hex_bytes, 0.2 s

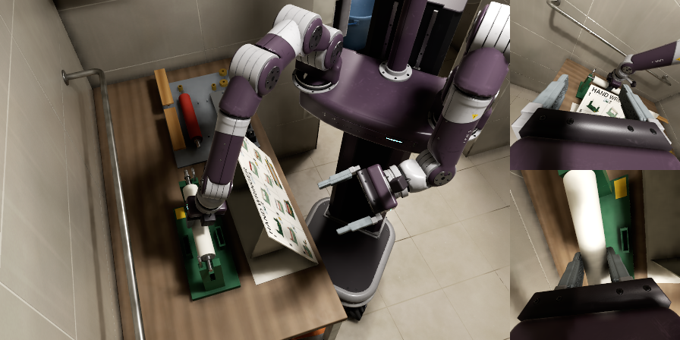R -184 1008 591, -32 94 13, 92 27 27, 43. L 143 779 485, -92 32 -22, -32 -34 88, 94. Base. Camera 1170, -2 80 60, 100 3 0

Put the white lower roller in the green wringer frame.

7C68468E7800800800A7A800800800800800800000800800800
